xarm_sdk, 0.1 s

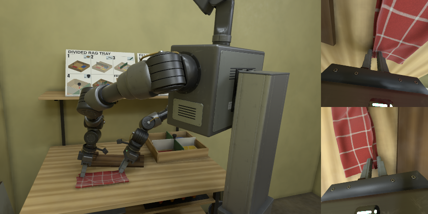R 519 94 22, 23 42 -88, 87 -49 0, 16. L 614 265 21, 13 23 -97, -87 50 0, 16. Base. Camera -350 705 614, 68 -70 -22, -71 -70 4
right.set_servo_cartesian([519.3, 94.0, 21.5, -179.7, -28.7, 60.5])
right.set_gripper_position(124)
left.set_servo_cartesian([613.9, 264.8, 20.9, 179.9, 15.1, -119.9])
left.set_gripper_position(124)
base.move(0.0, 0.0, 0.0)

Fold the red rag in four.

right.set_servo_cartesian([526.6, 89.6, 29.2, -179.7, -28.6, 60.5])
left.set_servo_cartesian([625.1, 259.8, 52.9, 180.0, 14.9, -119.6])
